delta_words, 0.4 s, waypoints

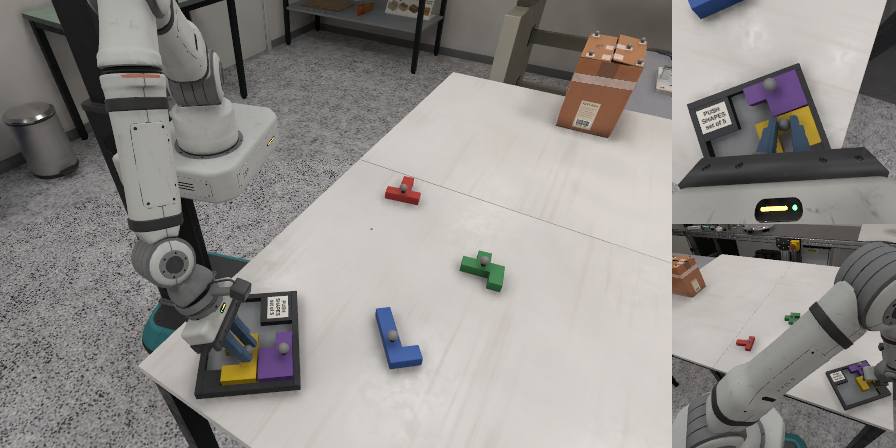R -149 637 406, 41 91 -7, -17 0 -99, 18. Base. Camera 686, 0 66 75, 100 -1 0

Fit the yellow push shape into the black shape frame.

R down 2 open 11 B500500500
